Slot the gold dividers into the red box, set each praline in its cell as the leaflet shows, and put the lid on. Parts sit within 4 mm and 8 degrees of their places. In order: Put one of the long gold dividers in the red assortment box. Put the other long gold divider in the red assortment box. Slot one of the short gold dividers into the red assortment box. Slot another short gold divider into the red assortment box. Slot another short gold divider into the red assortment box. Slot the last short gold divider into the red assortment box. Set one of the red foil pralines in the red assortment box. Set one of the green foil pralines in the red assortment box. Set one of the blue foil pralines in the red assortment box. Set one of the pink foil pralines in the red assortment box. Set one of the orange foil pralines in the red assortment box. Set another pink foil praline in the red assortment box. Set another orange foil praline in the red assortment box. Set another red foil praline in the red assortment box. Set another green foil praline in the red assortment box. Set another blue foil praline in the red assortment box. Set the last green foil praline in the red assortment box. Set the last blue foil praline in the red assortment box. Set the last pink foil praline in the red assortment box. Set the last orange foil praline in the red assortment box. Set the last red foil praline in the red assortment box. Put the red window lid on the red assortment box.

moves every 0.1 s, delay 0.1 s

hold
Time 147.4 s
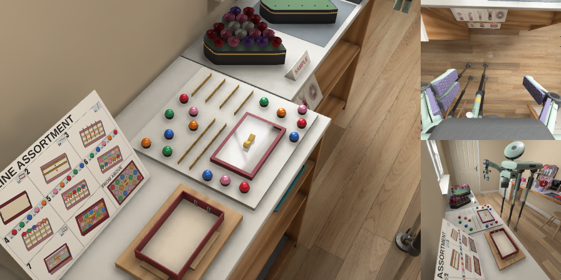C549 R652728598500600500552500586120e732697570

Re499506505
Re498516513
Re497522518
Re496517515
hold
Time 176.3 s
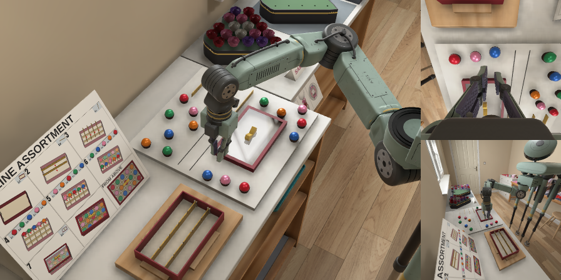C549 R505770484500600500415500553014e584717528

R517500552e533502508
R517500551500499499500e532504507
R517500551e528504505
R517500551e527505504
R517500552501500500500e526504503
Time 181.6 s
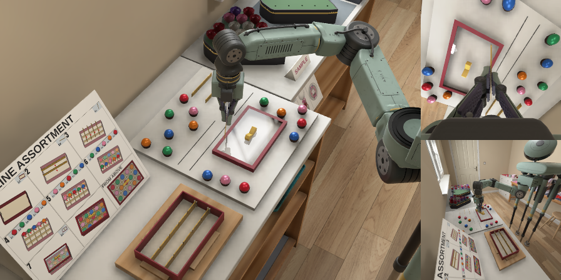C549 R510765508500600500400500507001e597718531

R481500451500482500500e466500491
R480500450500481500500e465499489
R480500451500481500500e465499487
R480501451499481500500e463500484
R481500451499482500500e465500483
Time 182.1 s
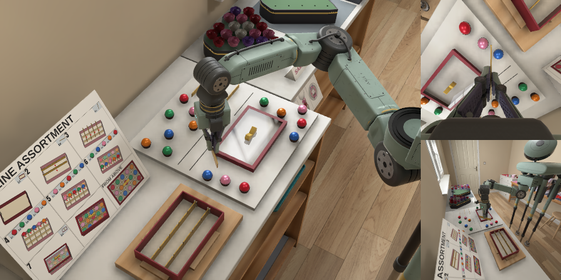C549 R499765481501600501404501472001e578718526

R481500450500482501500e464499480
R481500451500482501500e463501477
R481500452499482500500e464501475
R481500451499482500500e465499472
R481500451500482501500e466500470
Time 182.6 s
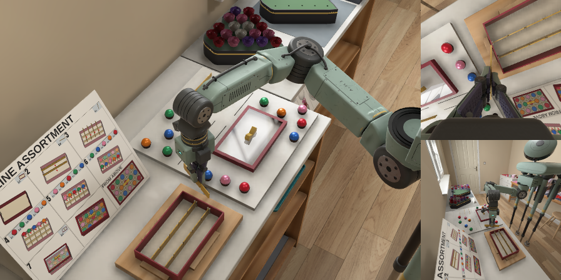C549 R488765454501600500419501441001e558718514

R481500452500482501500e468500468
R480500451499483501500e469500465
R480500450499484501500e470500462
R481501451500487501500e473500461
R482503454500491501500e476500461
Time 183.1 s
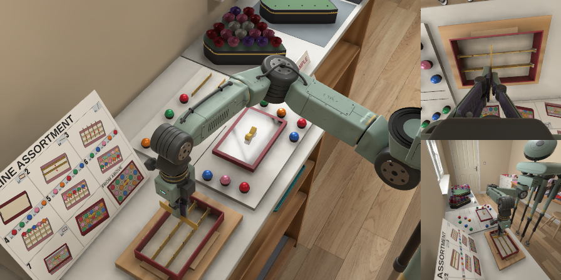C549 R478765427501600500442500419001e540718495

R485504463500495501500
R488506471
R494508484
R498509494
R499508498
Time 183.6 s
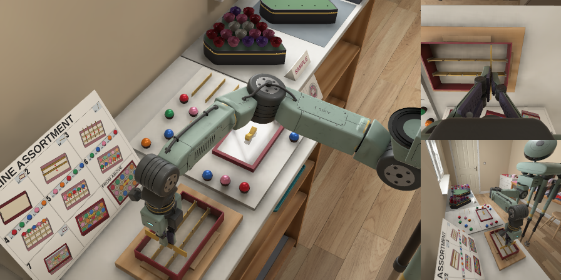C549 R472769412500600500447500415001e531719479

R499506500
hold
hold
hold
R501500500
R501502500
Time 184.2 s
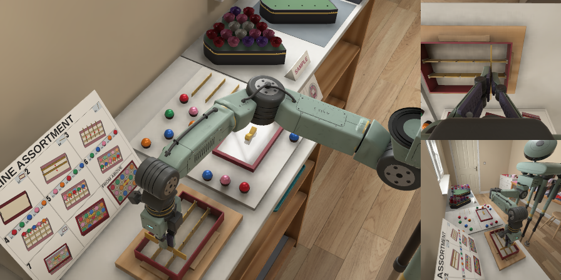C549 R471771412500600500447500415001e530720480

R500504500
R500505500
R500505500
R500506500
R500506500
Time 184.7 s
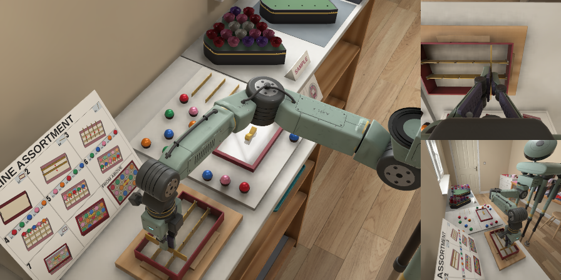C549 R472772412500600500447500415001e530721480

R500506500
R500505501
R500505501
R500505500
R500506500e499500499
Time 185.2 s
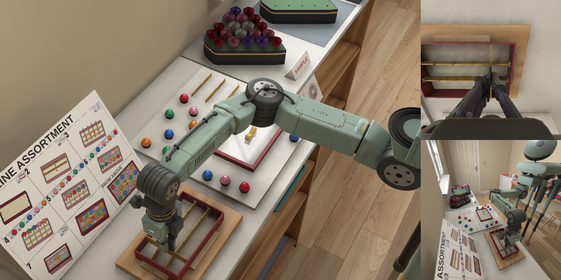C549 R472775412500600500447500415001e530723480

R500506500e500499500
R500505500
R500504500
hold
hold
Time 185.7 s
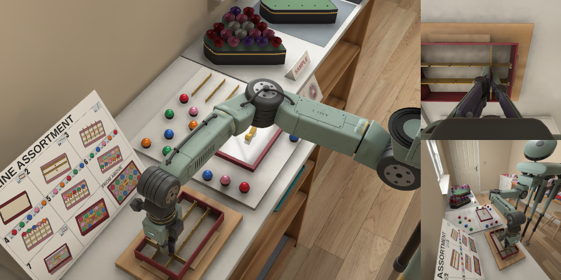C549 R472778412500600500447500415001e530724481

hold
R500500500500499500510
R500500500500499500508
hold
hold
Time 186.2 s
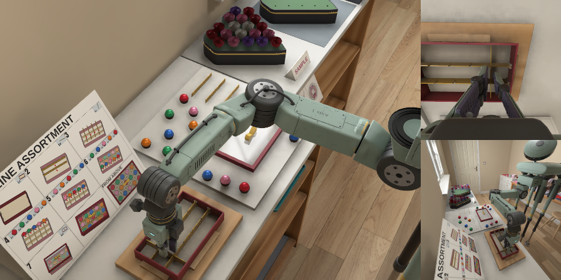C549 R472778412500600500447500415014e530724481

R500498500
R500491500
R501486503
R503484510
R506486521500502500500
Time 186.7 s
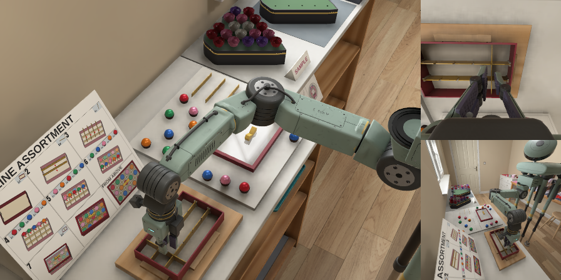C549 R472774413500600500448500415014e531722481

R510490533500504500500e515493527
R513494544500508500500e521496536
R515496549500512499500e525498538
R516498551500516499500e528499538
R516500552500518499500e530498536
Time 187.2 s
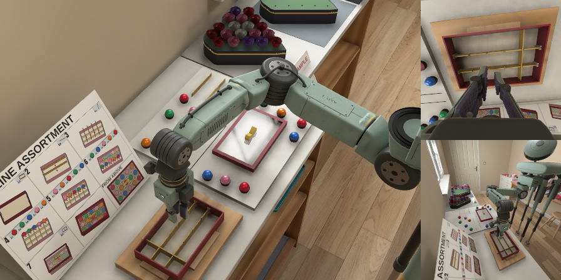C549 R478770434500600500436500423014e540720496

R515500551500519499500e532498534
R515500551500519499500
R515500551500519500500
R516501551500519500500e534501527
R516500551500518499500e533498523
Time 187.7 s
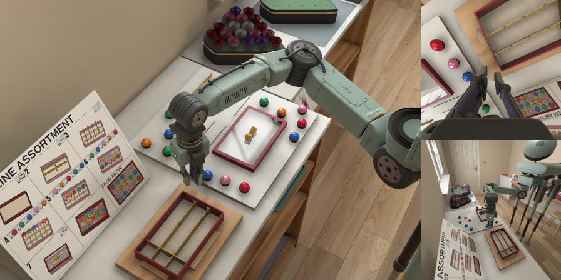C549 R487770461499600500413499451014e557720514

R515500551501518499500e532498520
R515500551501519499500e532499518
R515500551500519500500e534499517
R515500551500519500500
R516500551501519500500
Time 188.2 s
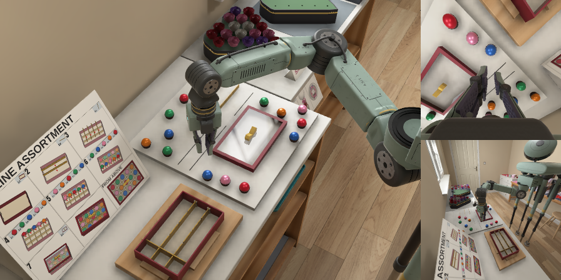C549 R495770489500600499401499483014e576720525

R516500551501519500500
R515500551500519499500e526499508
R515500552500519499500e526498507
R516500551500518500500e524500506
R516500550500518500500e523501505
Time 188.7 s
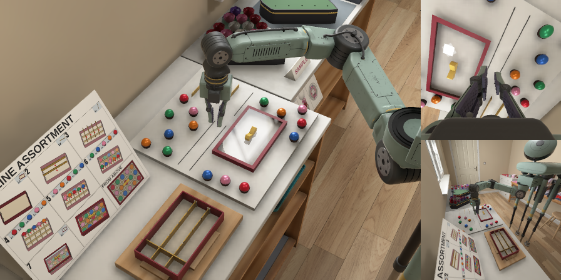C549 R504770516500600500402500519014e591721531

R515500551501519500500e517498503
R515500551501518500500e515498502
R516501552501515500500e514500502
R515503548501511500500e510502502
R513506543501507500500e506504502
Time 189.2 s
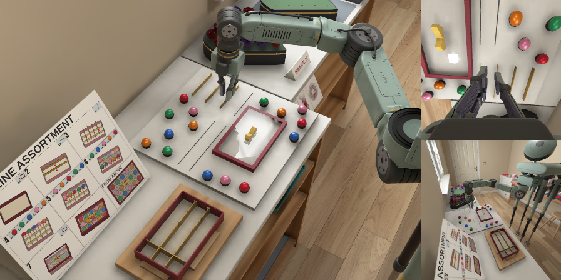C549 R512770544500600500412500548014e601721532

R510509532500504500500e505504501
R506511520e502505501
R503510511
R501508504
R500504501
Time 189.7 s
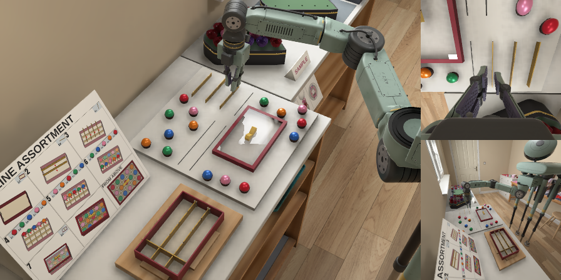C549 R516775557500600499415500553014e603723533

hold
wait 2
R498506499
R496512498
R496518497
R497518498
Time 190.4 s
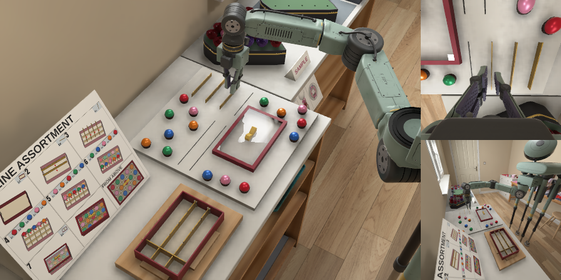C549 R515778556500600500415500553014e603725533

R499515499
R500510500
hold
hold
hold
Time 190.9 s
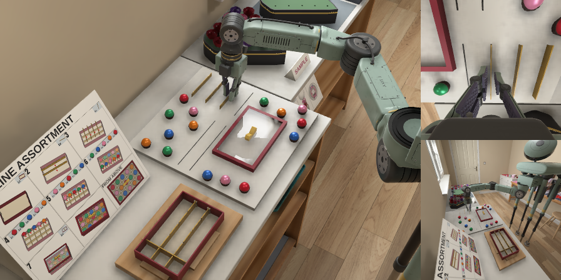C549 R515785556500600500415500553014e602729533

R500500500500500500486
hold
hold
hold
hold
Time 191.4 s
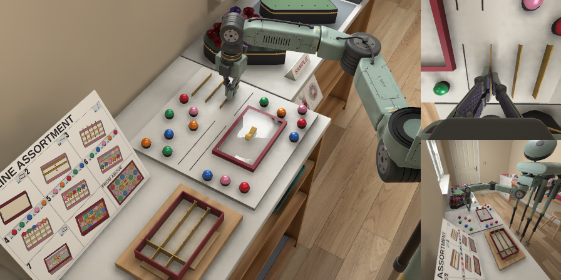C549 R515785556500600500415500553002e602729533

hold
hold
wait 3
R500497500
R500492500
R499484499e499489499
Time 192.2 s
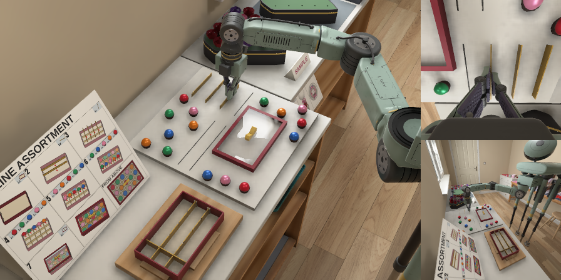C549 R515784556500600500415500553001e602729533

R499477498e497486499
R498474495500499500500e499485498
R497476490500498500500
R496478485500496499500
R495481480500495499500
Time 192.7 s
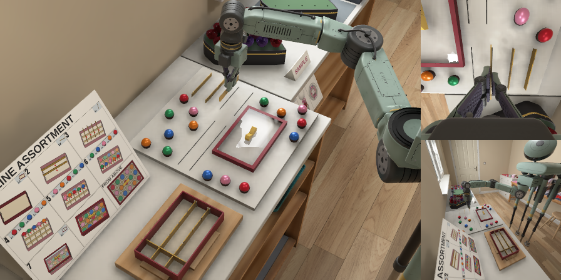C549 R514772553500600500414500551001e602722533

R494486476500493500500
R491489470500490500500
R490493465499488500500e494494498
R489496460499486500500e492495498
R488498457500484500500e489499498
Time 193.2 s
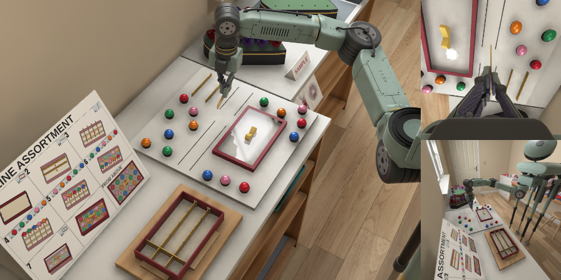C549 R510766537500600500406500535001e599719532

R487500453500482500500e485499497
R487501453499482500500e485501497
R487500452499482500500e481501496
R487500453499482500500e480500495
R487500452500482500500e476500493
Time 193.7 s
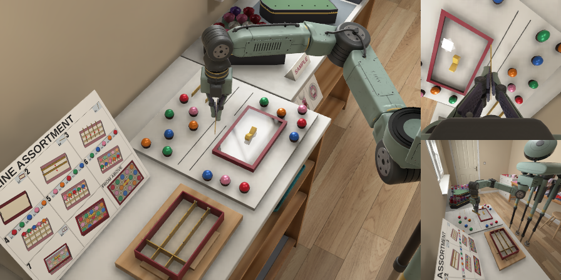C549 R502765512500600500400500502001e591718530

R487500453500482500500e475500492
R487500453499482500500e474501491
R487500452499482500500e472500489
R487500452500482500500e471500487
R486500451500482500500e470499485
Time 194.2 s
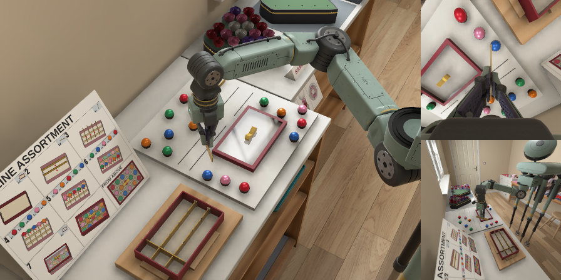C549 R495765486500600500405500469001e577718526

R486500452499482500500e469500483
R487500453499482500500e470500482
R487500452500482501500e470500480
R487500452500482501500e469500477
R487500452500482500500e469501475
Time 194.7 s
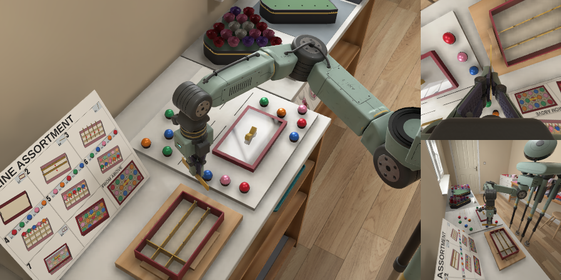C549 R488765460500600501421500439001e560718516

R486500451499482500500e469500472
R486500451499483500500e471501471
R487501451500485501500e472501469
R487502454500489501500e475501469
R489504459500493501500e478500470
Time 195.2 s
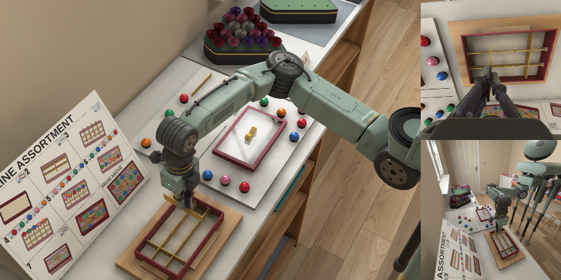C549 R481766434500600500443501418001e544718500

R491506466e483501475
R494507477e489504484
R497508489499500500500e495504493
R499508496
R499506500
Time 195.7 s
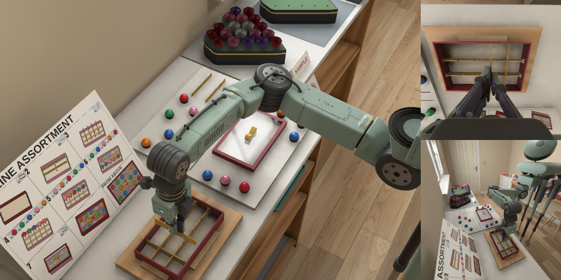C549 R477769421500600500447500415001e535719489

R500504500
hold
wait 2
R500501500
R501502500
R501503500
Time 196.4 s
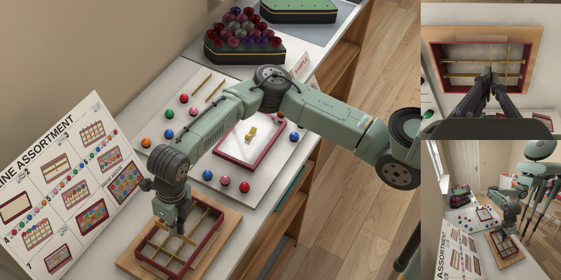C549 R477771421500600500447500415001e535720489

R500504500
R500506500
R500506500
R500506500
R500505500
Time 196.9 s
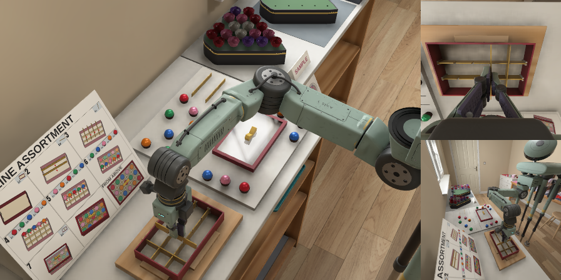C549 R477773420500600500447500415001e535721489

R500505500
R500506500
R500506500
R500505500
R500505500
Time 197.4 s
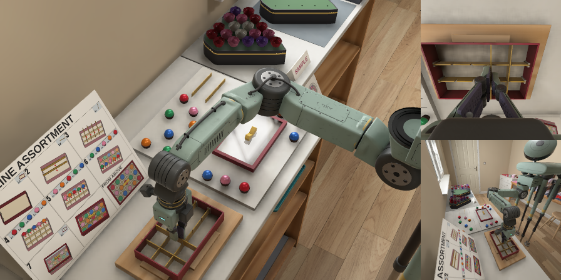C549 R477776420500600500447500415001e535723490

R500505500
R500504500
hold
hold
hold
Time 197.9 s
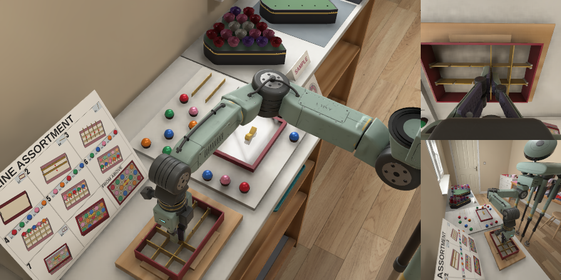C549 R477778420500600500447500415001e535724490

R500500500500500500510
R500500500500500500508
hold
hold
R500498501
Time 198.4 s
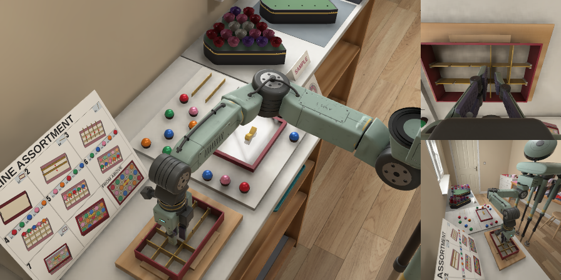C549 R477778420500600500447500415014e535724490

R500491501
R500486503e502490501
R502484509
R504487521500502500500
R506490534500504500500
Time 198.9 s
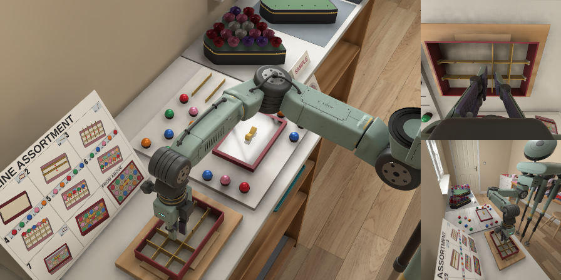C549 R477773422500600500447500415014e536721491

R508493543500508500500e522495529
R510496550500512500500e526496532
R510499552500516499500e528500532
R510500551500518499500e528501529
R509500549500518500500e527500525
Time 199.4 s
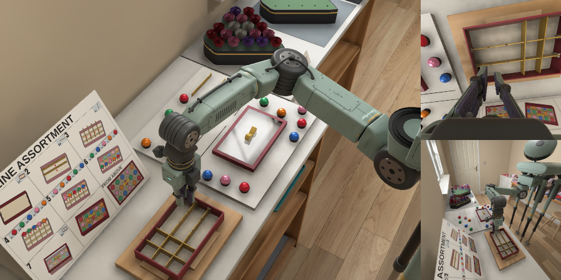C549 R482770446500600500432500426014e549720506

R509500550501519500500e529499524
R509500549500518499500e528499521
R509500549500518499500e527500519
R509500551501519500500e528500518
R510500550501519500500e527500516
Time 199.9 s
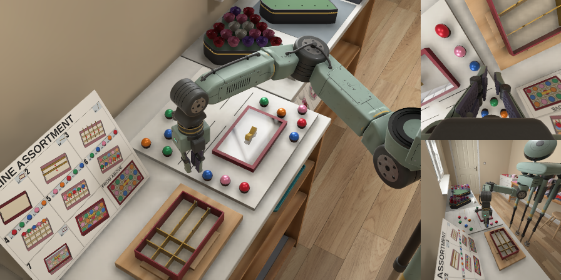C549 R487770472500600499411500454014e564720519

R510500550500519500500e526500514
R509500550500518500500e524500512
R509500549500518500500e522499510
R510500551500519499500e522499509
R510500550501519500500e518499507
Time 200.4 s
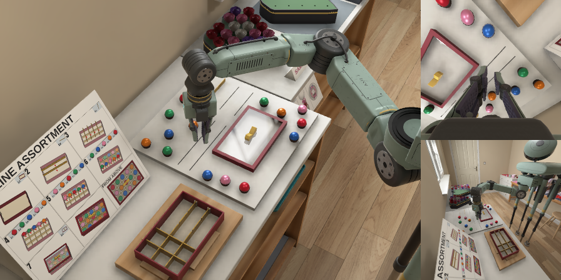C549 R492770499500600499401500487014e578720526

R509500549501518500500e517500506
R509500550501518500500e515500505
R509500549500518500500e513500504
R510500551500519500500e511499503
R510500550501519500500e508501503
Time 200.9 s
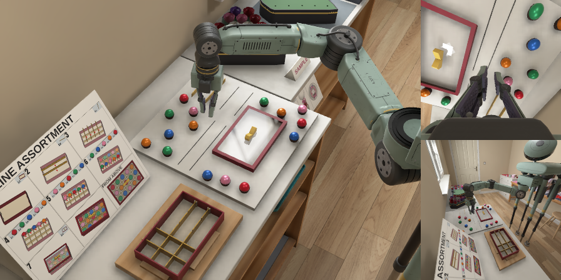C549 R497770526500600499402500522014e587720529

R509500550501518500500e504501502
R509501550501515500500e501501501
R510504550501512500500e500501500
R509506544501507500500e497503500
R506508533501503500500e498504499
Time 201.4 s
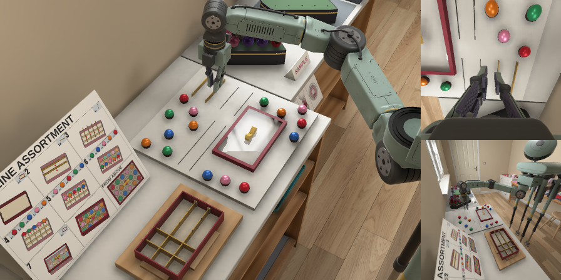C549 R503771553500600499413500550014e589721530

R503510520
R501511510
R500508504
R500504501
R500501500
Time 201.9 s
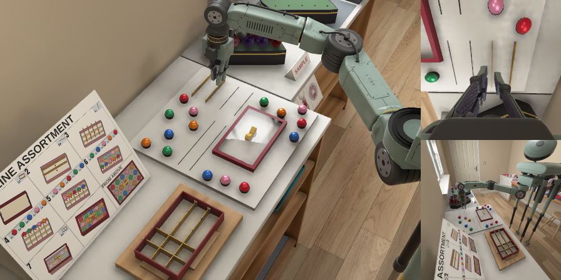C549 R505775564500600500415500552014e588723530

hold
hold
R498506498
R496512497
R496518497
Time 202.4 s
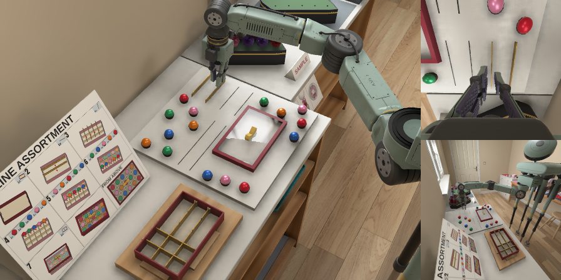C549 R504777564500600500415500552014e588724530

R498519498
R500516499
R500509501
R500504500
hold
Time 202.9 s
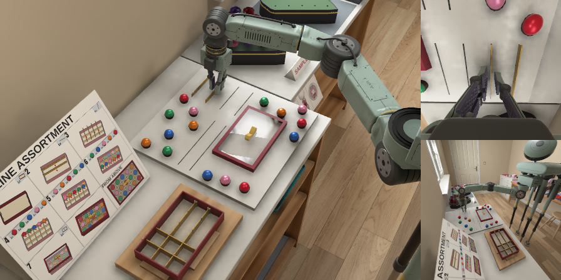C549 R504785563500600500415500552014e588729531

R500500500
hold
R500500500500500500486
hold
hold
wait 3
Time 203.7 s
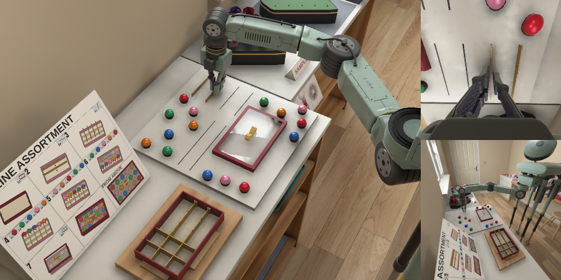C549 R504785563500600500415500552005e588729531

hold
hold
R500499500
R500494500
R500488500e501490499
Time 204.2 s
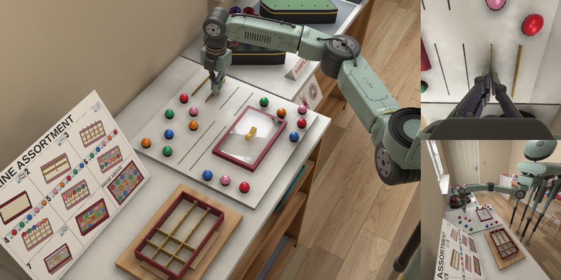C549 R504785563500600500415500552001e588729531

R500479498
R499473496
R498472491499498500500
R498476486499496500500
R497480480500495500500
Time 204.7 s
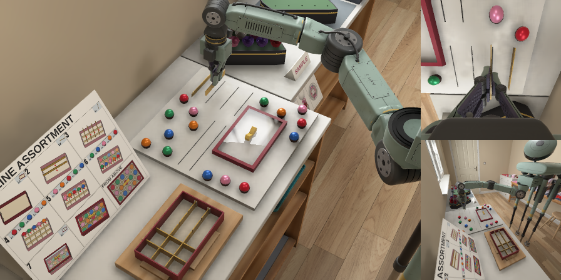C549 R503772560500600500414500550001e588723530

R496484474500493500500e504490499
R495488468500490500500e503490499
R495492465500487500500
R494496459499485499500
R493498454499483499500
